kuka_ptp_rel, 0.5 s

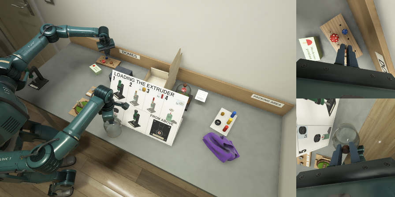R joints 101 12 -92 65 -79 94 -126, 543 -41 157, -2 1 -100, 0 -100 -1, 20. L joints 107 56 -120 59 -88 85 -74, 519 547 92, -6 25 -97, 97 26 1, 7. Torso joints 308. Base. Camera 658 -515 939, 9 59 -80, 99 -14 0

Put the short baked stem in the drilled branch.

R: GRIP(0.0)
L: PTP_REL {A1 5.85, A2 1.88, A3 2.44, A4 22.60, A5 1.20, A6 9.24, A7 29.03}
L: GRIP(0.4)
